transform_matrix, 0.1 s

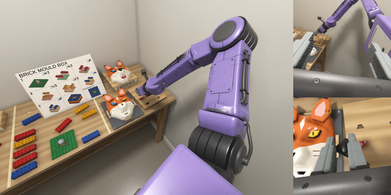R 540 -415 145, 70 -7 -71, -10 -100 1, 23. L 330 259 508, 0 -100 -7, -100 0 -1, 94. Base. Head -45 48. Camera 106 -55 701, 48 -47 -74, -70 -71 0
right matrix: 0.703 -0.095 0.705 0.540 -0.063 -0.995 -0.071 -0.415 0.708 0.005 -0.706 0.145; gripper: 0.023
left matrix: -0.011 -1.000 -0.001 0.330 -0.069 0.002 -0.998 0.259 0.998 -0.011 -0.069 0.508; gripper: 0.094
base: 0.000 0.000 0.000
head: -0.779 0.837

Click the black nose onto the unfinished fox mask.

right matrix: 0.700 0.122 0.704 0.547 0.090 -0.992 0.083 -0.390 0.708 0.005 -0.706 0.151; gripper: 0.000
left matrix: -0.012 -1.000 -0.001 0.330 -0.070 0.002 -0.998 0.258 0.998 -0.012 -0.070 0.508
